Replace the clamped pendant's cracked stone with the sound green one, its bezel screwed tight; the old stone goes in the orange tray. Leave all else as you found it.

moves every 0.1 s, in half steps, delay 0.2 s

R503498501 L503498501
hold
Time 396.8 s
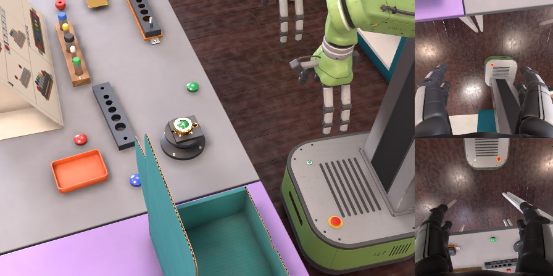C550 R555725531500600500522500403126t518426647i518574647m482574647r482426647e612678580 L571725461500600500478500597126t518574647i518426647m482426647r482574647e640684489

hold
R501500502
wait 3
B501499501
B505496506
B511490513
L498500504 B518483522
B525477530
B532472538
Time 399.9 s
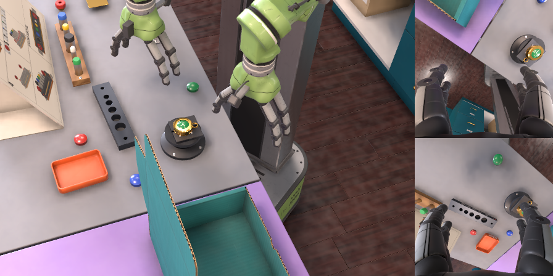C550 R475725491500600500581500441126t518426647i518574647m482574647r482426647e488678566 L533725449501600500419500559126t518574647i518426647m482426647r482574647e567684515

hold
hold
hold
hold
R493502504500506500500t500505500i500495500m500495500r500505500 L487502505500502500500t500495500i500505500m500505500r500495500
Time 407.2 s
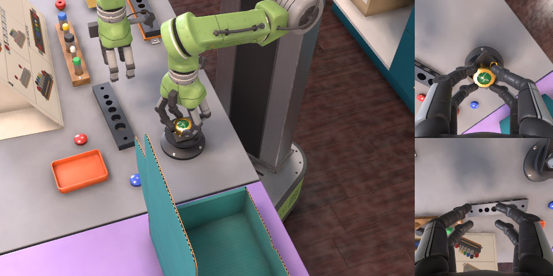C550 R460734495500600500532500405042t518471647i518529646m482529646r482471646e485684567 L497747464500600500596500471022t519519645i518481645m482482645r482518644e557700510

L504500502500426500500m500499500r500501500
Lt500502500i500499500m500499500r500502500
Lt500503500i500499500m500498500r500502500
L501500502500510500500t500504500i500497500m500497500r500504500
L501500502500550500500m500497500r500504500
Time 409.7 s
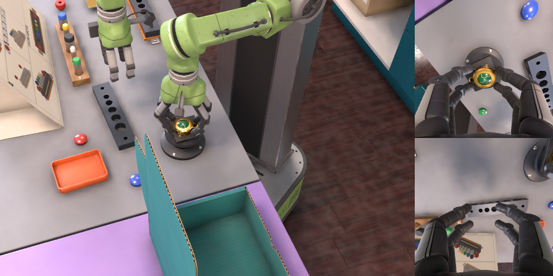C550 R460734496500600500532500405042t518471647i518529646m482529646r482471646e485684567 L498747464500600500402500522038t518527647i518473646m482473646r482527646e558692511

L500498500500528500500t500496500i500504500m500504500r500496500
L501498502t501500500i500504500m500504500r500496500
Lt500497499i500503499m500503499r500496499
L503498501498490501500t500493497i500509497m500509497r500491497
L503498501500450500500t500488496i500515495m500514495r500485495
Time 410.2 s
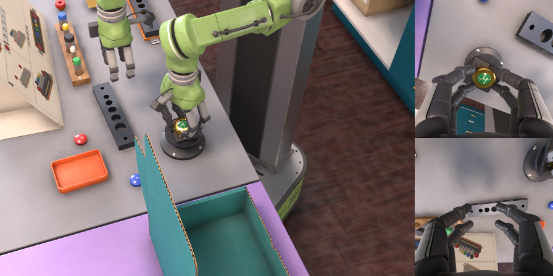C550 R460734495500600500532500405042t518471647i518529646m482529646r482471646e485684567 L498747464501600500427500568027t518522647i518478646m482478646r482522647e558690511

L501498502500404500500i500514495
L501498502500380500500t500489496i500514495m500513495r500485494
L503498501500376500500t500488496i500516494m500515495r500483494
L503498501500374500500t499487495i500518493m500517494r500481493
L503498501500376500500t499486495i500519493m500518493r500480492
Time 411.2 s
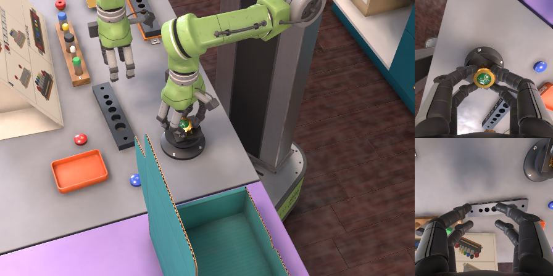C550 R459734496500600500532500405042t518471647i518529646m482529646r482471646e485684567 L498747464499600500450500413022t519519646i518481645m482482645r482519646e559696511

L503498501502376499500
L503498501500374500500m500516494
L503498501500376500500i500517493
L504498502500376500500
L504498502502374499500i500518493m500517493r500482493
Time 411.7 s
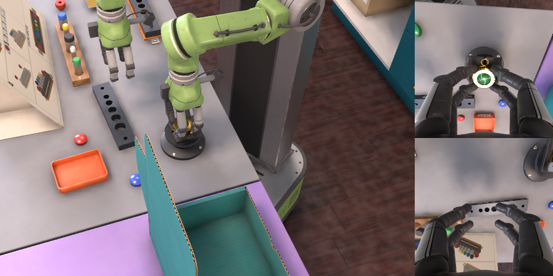C550 R459734495500600500532500405042t518471647i518529646m482529646r482471646e485684567 L497747464499600500547500412022t519519646i518481646m482481645r482519645e558698510

L504498502502374499500
L504498502500374500500
L504498502500376500500
L504498502500376500500t499491497i500514495m500513495r500487495
L504498502500374500500t500497499i500505499m500505499r500495499
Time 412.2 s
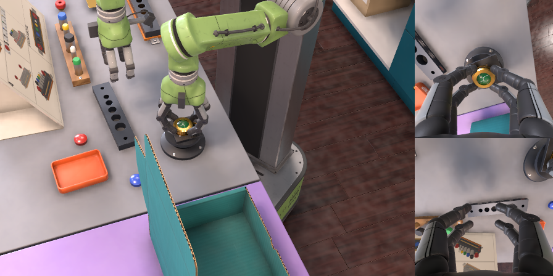C550 R459734495500600500532500405042t518471647i518529646m482529646r482471646e485684567 L498747464500600500600500504022t519519645i518481646m482481645r482519645e558700510

L504498502500384500500t500501500i500499500m500499500r500501500
L503498501500426500500t500501500m500499500r500501500
Lt500502500i500499500m500499500r500502500
Lt500502500i500499500m500498500r500502500
L501500502501510502500t500505500i500496500m500495500r500505500
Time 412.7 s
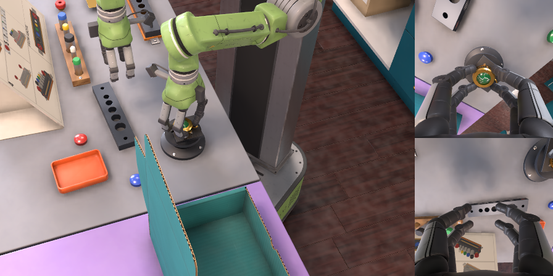C550 R460734496500600500532500405042t518471647i518529646m482529646r482471646e485684567 L498747464500600499551501586026t519521646i518478646m482479646r482521646e557702510

L502500503501552502500t499506500i500494500m500494500r500506500
L502500503500596500500
L501498502499618498500i500497500
L500498500500622500500m500498501r500501501
L501500502500624500500t500500501
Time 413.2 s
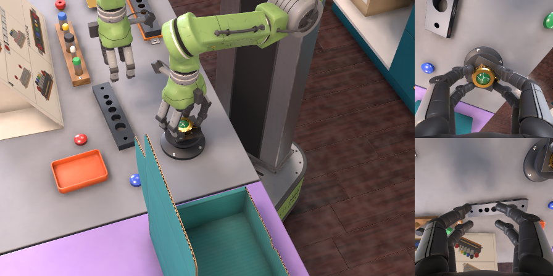C550 R460734495500600500532500405042t518471647i518529646m482529646r482471646e485684567 L498747464500600500577500564038t519527646i518473646m482474646r482526646e558702510

L501498502500624500500
L501498502500624500500
L501498502498622501500
L503500501498622501500
L503500501500622500500r500501500
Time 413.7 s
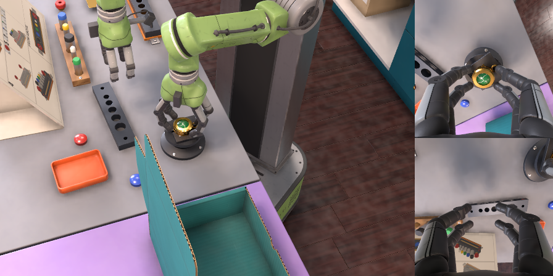C550 R460734495500600500532500405042t518471647i518529646m482529646r482471646e485684567 L498747464500600500592500460040t519528647i518472646m482472647r482528647e558700510

L501498502500624500500
L501498502500624500500
L501500502498624501500
L501500502498622501500e503482501
L501498502498622501500
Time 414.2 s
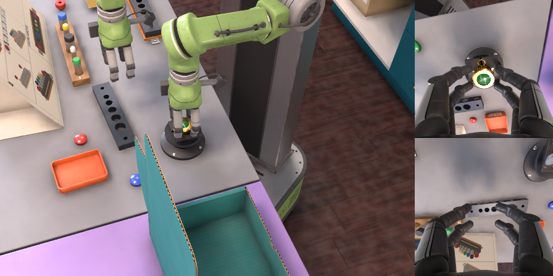C550 R460734495500600500532500405042t518471647i518529646m482529646r482471646e485684567 L498747464500600500505500400039t519528647i518472646m482472647r482528647e558698510

L501498502500622500500
L501498502500624500500
L500498500498622501500
L501500502498622501500
L501498502498622501500t500496500i500502501m500503500r500497500
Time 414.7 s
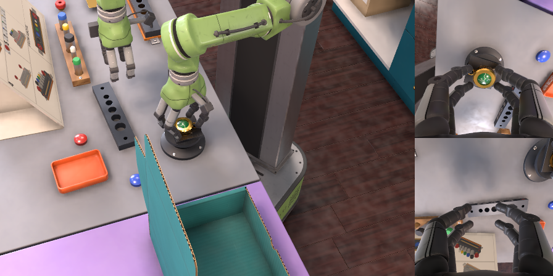C550 R460734496500600500532500405042t518471647i518529646m482529646r482471646e485684567 L498747464500600501413500451039t519528647i518472646m482472647r482528647e558694511

L502498503500622500500t500494500i500504501m500505500r500494500
L503498501500614500500t500494500i500505500m500505500
L503500501500574500500t500495500i500506500m500505500r500494500
L501500502500530500500t500499500i500506500m500505500r500495500
Lt500495498i500506498m500506498r500494498
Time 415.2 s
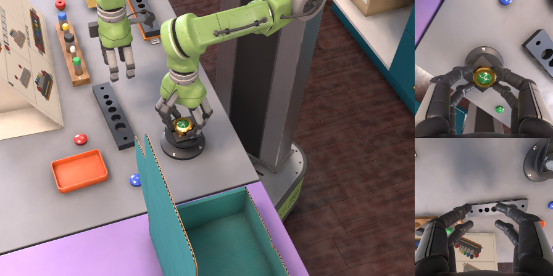C550 R460734495500600500532500405042t518471647i518529646m482529646r482471646e485684567 L498747464500600500416500553032t519523647i518475647m482476647r482524647e559690511

Lt500489496i500513495m500513495r500486495
Lt500490496i500512495r500488495
Lm500509497
L503496501500472500500t499490496i500513495m500511496r500487495
L503496501500426500500t499488496i500515494m500514495r500485494
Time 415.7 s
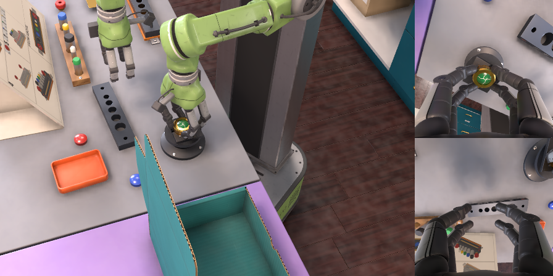C550 R459734495500600500532500405042t518471647i518529646m482529646r482471646e485684567 L498747464500600500423500564023t519519646i518480646m482481645r482519646e559690511

L503498501500390500500i500516494r500484494
L503496501500374500500m500515495
L503496501500372500500m500514495
L503498501500374500500
L503498501500376500500t499489496i500514495m500513496r500485495
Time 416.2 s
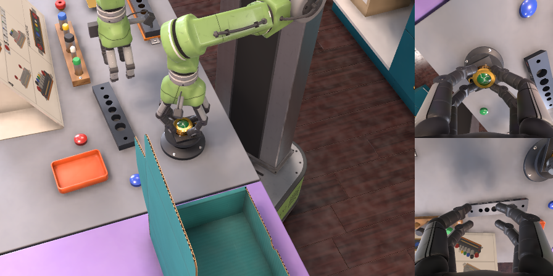C550 R459734496500600500532500405042t518471647i518529646m482529646r482471646e485684567 L498747464500600501400500503022t519519646i518481645m482482645r482519646e559692511

L503496501500376500500
L503498501500374500500
L503498501502374499500i500512496m500512496r500486495
L503498501502376499500t500490496r500487495
L503498501502376499500m500511496
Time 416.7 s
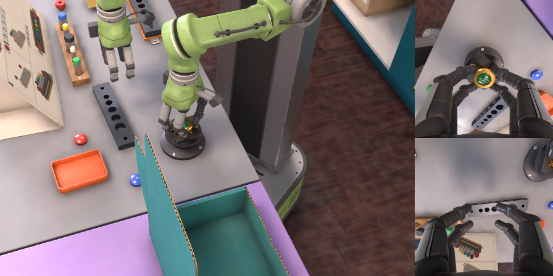C550 R459734496500600500532500405042t518471647i518529646m482529646r482471646e485684567 L498747464499600500455500411022t519519646i518481645m482481646r482519646e559696511

L504498502500376500500i500512496r500488496
L504498502500374500500t499491497
L504498502500374500500
L504498502502376499500
L504498502502376499500
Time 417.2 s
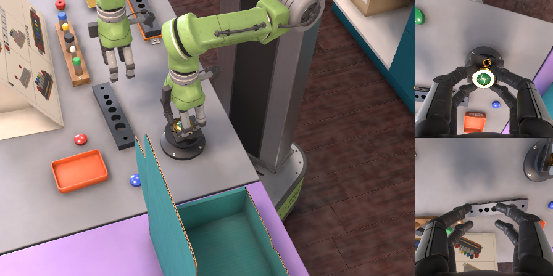C550 R459734495500600500532500405042t518471647i518529646m482529646r482471646e485684567 L498747464499600500561500420022t519519646i518480646m482481646r482519646e558698511

L503498501502376499500i500513495m500513495
L501498502500376500500
L501498502500374500500
L503498501500374500500t500495498i500507498m500506498r500494498
L503498501500376500500t500499500i500500501m500500501r500499500
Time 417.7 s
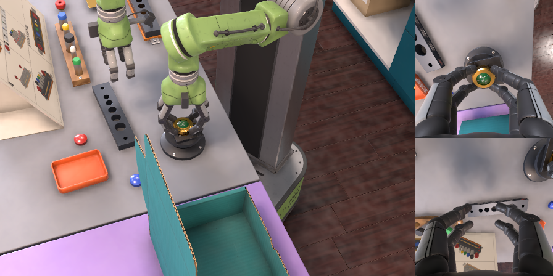C550 R460734496500600500532500405042t518471647i518529646m482529646r482471646e485684567 L498747464500600499595500531023t519519646i518480646m482481646r482518646e558701510

L503498501500404500500t500501500i500499500m500499500r500501500
L501498502500450500500t500502500i500499500m500498500r500502500
Lt500502500i500498500m500498500r500502500
L503500501500502500500t500502500i500497500m500497500r500503500
L503500501500530500500t499506500i500493500m500493500r500507500
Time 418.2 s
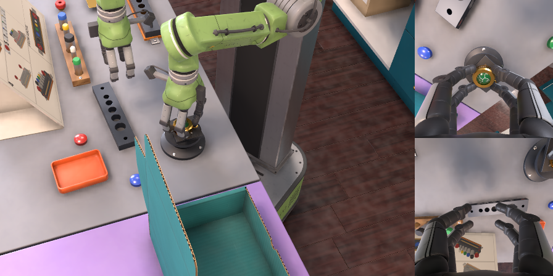C550 R460734496500600500532500405042t518471647i518529646m482529646r482471646e485684567 L498747464500600500547500589026t519521646i518478646m482479646r482520646e557702510

L501498502500574500500t499508500i500493500m500494500r500507500
L501498502500606500500i500496500r500505500
L501498502500618500500t500502500i500499500
L501500502500620500500i500501500
L501500502500620500500
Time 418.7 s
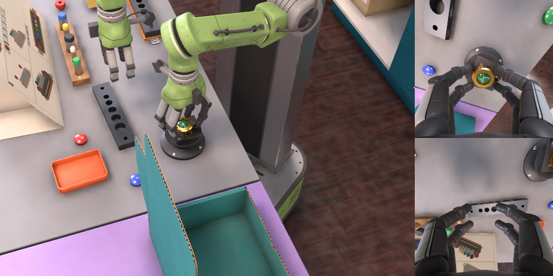C550 R460734495500600500532500405042t518471647i518529646m482529646r482471646e485684567 L498747464500600500580500560042t518529646i518471647m482472646r482527646e557701510

L501498502500618500500t500499500
L501498502501620502500
L501498502499620503500
L503500501498620501500
L501500502498620501500
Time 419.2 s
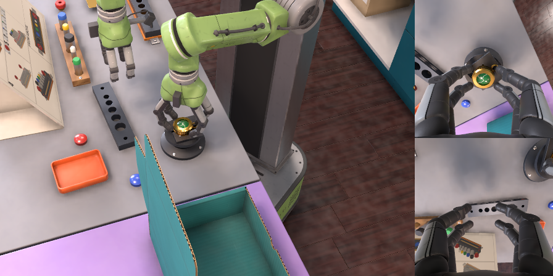C550 R460734495500600500532500405042t518471647i518529646m482529646r482471646e485684567 L498747464500600500591500458040t518528646i518472646m482472646r482528646e558699510

L501500502500618500500
L501498502500618500500
L501498502498620501500
L501498502498620501500
L501498502498620501500
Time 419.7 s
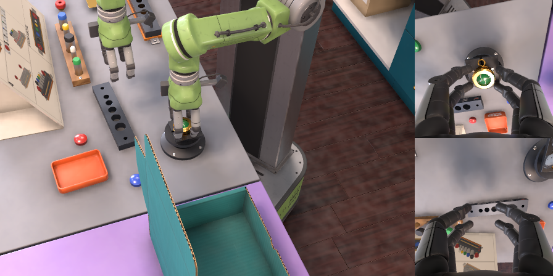C550 R460734495500600500532500405042t518471647i518529646m482529646r482471646e485684567 L498747464499600501506501400040t518528646i518472646m482472646r482528646e558697510

L501500502498620501500
L501498502498620501500
L501498502500620500500
L503498501500620500500
L503500501498618501500t500496500i500505500m500505500r500496500
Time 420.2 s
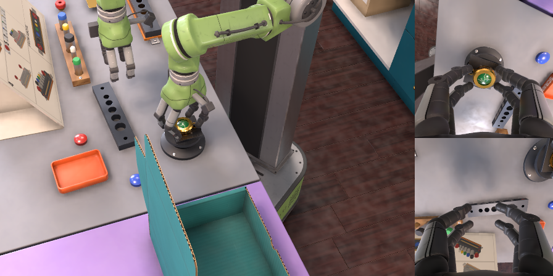C550 R460734495500600500532500405042t518471647i518529646m482529646r482471646e485684567 L498747464499600500415500448040t518528646i518472646m482472646r482528646e559695511

L501500502498620501500m500509500e501480502
L501500502498594501500t500496500i500505500m500504500r500496500
L501498502500548500500t500496500i500505500m500504500r500496500
Lt500496500i500505500m500503500r500496500
Lt500501500r500496500
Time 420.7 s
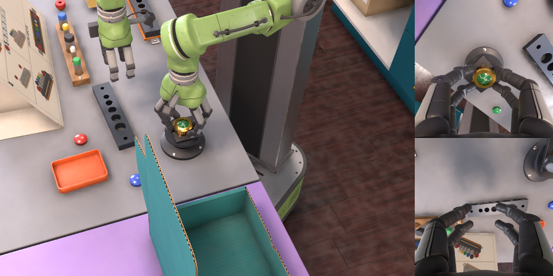C550 R460734495500600500532500405042t518471647i518529646m482529646r482471646e485684567 L498747464500600500412500548031t518524646i518477646m482478646r482524646e559690511

Lt500498499i500504499m500503499
L501498502498474501500t500494498i500508497m500507498r500493498
L501498502500428500500t500489497i500514495m500513496r500487496
L501498502500392500500t500489496i500515494m500514495r500485494
L501498502500380500500t500489496i500517493m500515494r500484494
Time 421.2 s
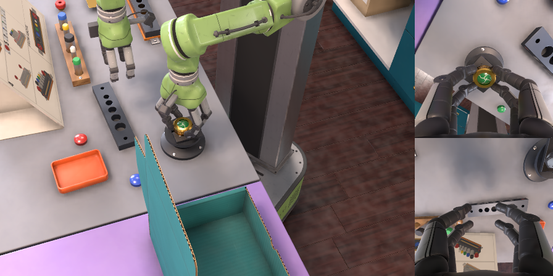C550 R460734495500600500532500405042t518471647i518529646m482529646r482471646e485684567 L498747464500600500410500544026t518522646i518480646m482480646r482521646e559691511

L501498502500378500500t500488496i500519493m500517493r500482493
L503498501500378500500t500487495i500521491m500519492r500480492
L502498499500378500500
L502498499500378500500i500520492
L502498499500376500500
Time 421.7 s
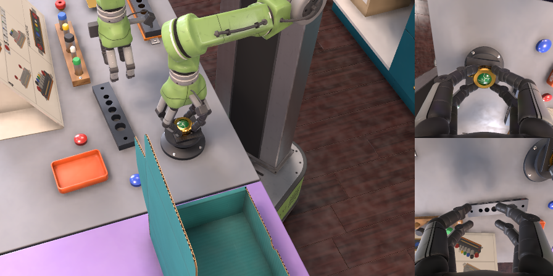C550 R460734496500600500532500405042t518471647i518529646m482529646r482471646e485684567 L498747464499600500422500437022t519520646i518482646m482483645r482519646e559695511

L502498499500376500500
L503498501502378499500
L503498501502378499500
L503498501500378500500
L503498501500378500500
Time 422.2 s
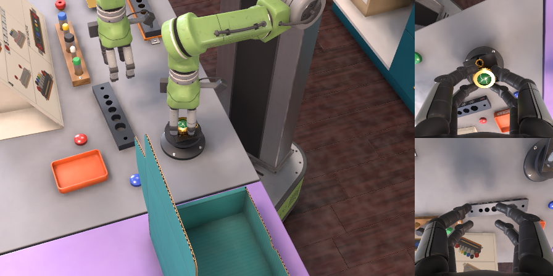C550 R459734496500600500532500405042t518471647i518529646m482529646r482471646e485684567 L497747464499600500510500401022t519520645i518482646m482483645r482519646e558697511

L504498500500380500500
L504498500500378500500
L504498502500378500500
L504498502500378500500
L504498502503378501500
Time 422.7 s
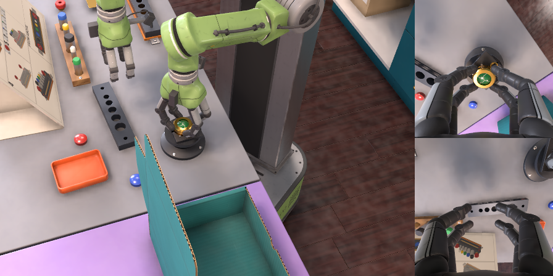C550 R459734496500600500532500405042t518471647i518529646m482529646r482471646e485684567 L497747464500600499593500463022t519519645i518481646m482482645r482519646e558699510

L504498502503378501500
L504498502500378500500
L502498503500378500500
L502496503500404500500
L501494502500450500500
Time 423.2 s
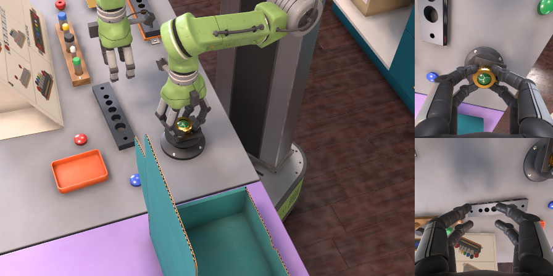C550 R460734495500600500532500405042t518471647i518529646m482529646r482471646e485684567 L498747464500600500575500566022t519519645i518481646m482482645r482519645e557701510

L501494502
L501496502t499490497i501517493m501515494r501484494
Lt499492498i501514495m501512496r501487496
Li501514495m501512496r501487496
Li501514495m501512496r501487495
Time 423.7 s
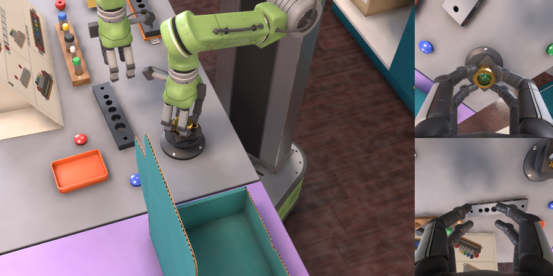C550 R460734495500600500532500405042t518471647i518529646m482529646r482471646e485684567 L498746464500600500540500592022t519520646i518481646m482482645r482519646e557701510

L501488502t499491497i501514495m501512496r501486495
L503468501
L512456488
L531454465t499490496i501515494m501513495r501485494
R512500493 L548466444t500489495i501517493m501515494r501483493
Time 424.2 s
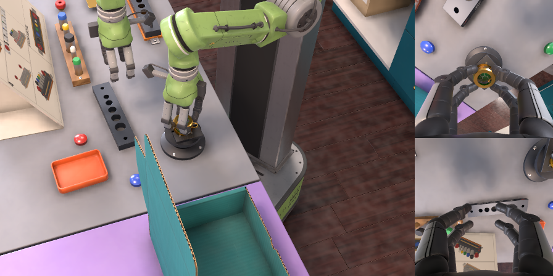C550 R460734495500600500532500405042t518471647i518529646m482529646r482471646e485684567 L498743464500600499540500592023t519520646i518481646m482482645r482519646e557701510

R530502475 L559482430t500487495i501519492m501517493r501481492
R551506453 L562492424t500489496i501517493m501515494r501484493
R568510434 L565496422t499488496i501519492m501518493r501481492
R579512425500500500500 L563496423t499487495i501520491m501519492r501480491
R584512422 L561494427i501520491m501518492r501481492
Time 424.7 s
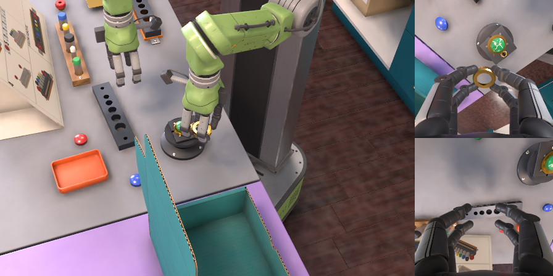C550 R465735491500600500532500405042t518471647i518529646m482529646r482471646e485685564 L509736450500600500540500592022t519520645i518482646m482482645r482519645e557698505

R585512424 L552494439i501520491m501518492r501481492
R583510425 L539494456i501520492m501518493r501481492
R571508435 L523496477
R553506452 L509496492t499492497i501513495m501511496r501487495
R533504473 Li501513495m501511496r501487495
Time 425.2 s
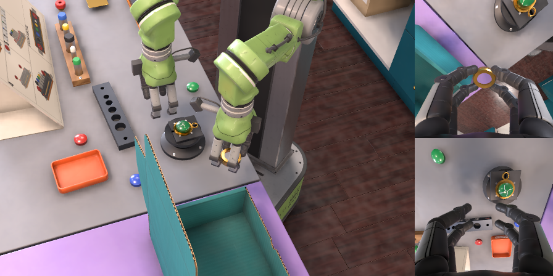C550 R486738470499600501532501405042t518471647i518529646m482529646r482471646e488685546 L523735432500600500540500592022t519520645i518482645m482483645r482519645e557696497

R513500490 L498498504i501513495m501511496r501487495
Li501513495m501512496r501487495
R499498503 Li501513495m501512496r501487495
Li501513495m501512496r501487495
Li501513495m501512496r501487495
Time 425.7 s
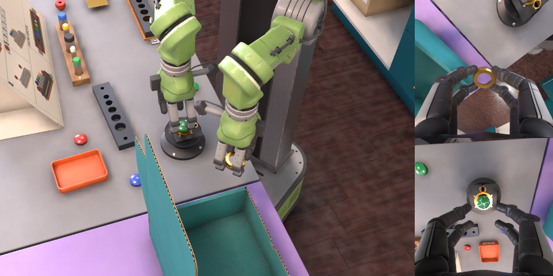C550 R494739463500600500532500405042t518471647i518529646m482529646r482471646e490684540 L525735431500600500540500592023t518520646i518481646m482482645r482519645e557696497

Li501513495m501512496r501487495
R498500504 L499498503i501513495m501512496r501487495
Li501513495m501512495r501487495
Li501513495m501512495r501487495
Li501513495m501512495r501487495
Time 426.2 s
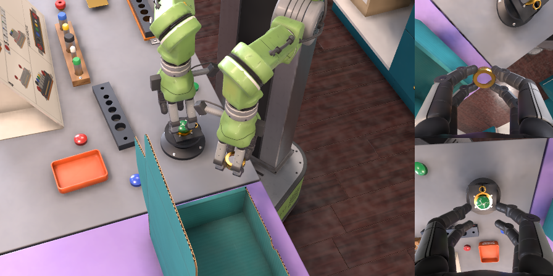C550 R494740463500600500532500405042t518471647i518529646m482529646r482471646e490684540 L525735431500600500540500592023t518520646i518481646m482482645r482519645e557696497

Li501513495m501512496r501487495
R498502501 Li501513495m501512496r501487495
R498518501500502500500 Li501513495m501512496r501487495
R498534501t500503500i500497500m500497500r500503500 Li501513495m501512496r501487495
R499538503t500504499i500495499m500495499r500505499 Li501513495m501512496r501487495
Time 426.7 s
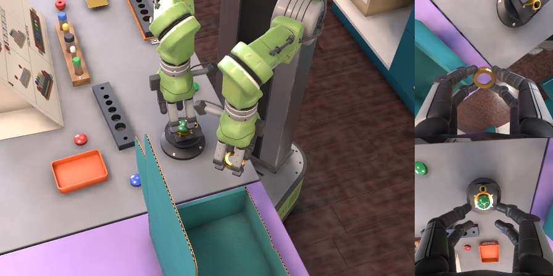C550 R493740463500600500532500405042t518471647i518529646m482529646r482471646e490684540 L525735431500600500540500592023t518520646i518481646m482482645r482519645e557696497

R500530504t500502500i500498500m500498500r500502500 Li501513495m501512496r501487495
R500516504t500505500i500494500m500494500r500506500 Li501514495m501512496r501487495
R499504503500498500500i500496501m500496501r500504501 Li501514495m501512496r501487495
Rt500505500r500504500 Li501513495m501512496r501487495
R499498503500498500500t500501500i500495500m500495500r500505500 Li501513495m501512496r501487495
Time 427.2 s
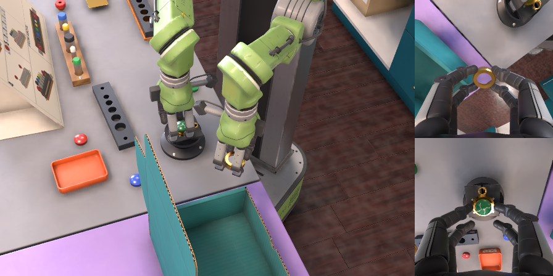C550 R493748463500600500531500405035t518474647i518526646m482526646r482474646e490687540 L525735431500600500540500592023t518520646i518481646m482482645r482519645e557696497

R499500503i500494500m500495500r500505500 L499498503i501513495m501512496r501487495
Rt500503499i500496499m500497499r500502499 Li501514495m501512496r501487495
Rt500507498i500492497m500494498r500505498 Li501514495m501512496r501487495
Rt500508498i500491497m500494498r500506498 Li501513495m501512496r501487495
Rt500508498i500491497m500494498r500506498 Li501513495m501512496r501487495
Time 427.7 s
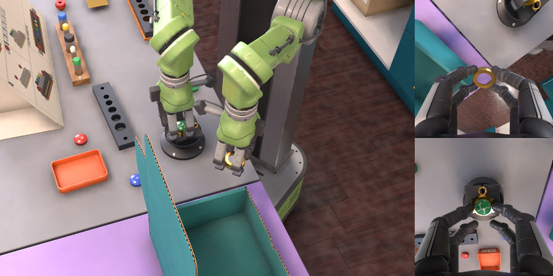C550 R493747462500600500533500405029t518476647i518522647m482518646r482481646e490686540 L525735431500600500540500592023t518520646i518481646m482482645r482519645e557696497

Rt500506498 Li501513495m501512496r501487495
R499498503i500490497 Li501513495m501512496r501487495
R499478503t500506498i500488496m500498499r500502499 Li501513495m501512496r501487495
R493456500498494501500t500507498i500487496m500497499r500503499 Li501513495m501512496r501487495
R472450491498472501500t500509497i500486495m500495498r500505498 Li501514495m501512496r501487495
